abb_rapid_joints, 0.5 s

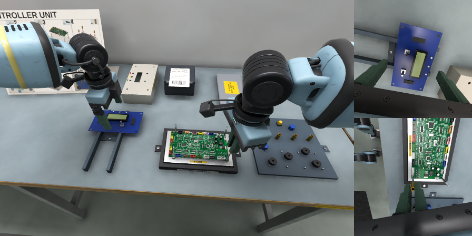R joints 120 35 -94 116 91 -87 -24, 436 -121 907, 0 0 -100, 97 25 0, 8. L joints 126 39 -110 89 -83 76 -43, 562 241 867, -1 0 -100, 100 -1 -1, 105. Torso joints 392. Base. Head 4 50. Camera 197 5 1291, 64 5 -77, 7 -100 0
T_ROB_R: MoveAbsJ [120.0,35.1,-93.6,115.6,90.5,-87.1,-23.8], vmax, fine, tool0;
T_ROB_R: g_MoveTo 8.5;
T_ROB_L: MoveAbsJ [125.9,39.3,-110.0,89.1,-83.3,75.7,-42.5], vmax, fine, tool0;
T_ROB_L: g_MoveTo 105.3;
Set_torso [391.5];
Set_base [0.0,0.0,0.0];
Set_head [4.0,49.9];

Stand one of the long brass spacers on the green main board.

T_ROB_R: MoveAbsJ [118.9,35.2,-94.3,115.6,89.1,-86.3,-23.9], vmax, fine, tool0;
T_ROB_R: g_MoveTo 0.0;
Set_base [0.0,0.1,0.0];
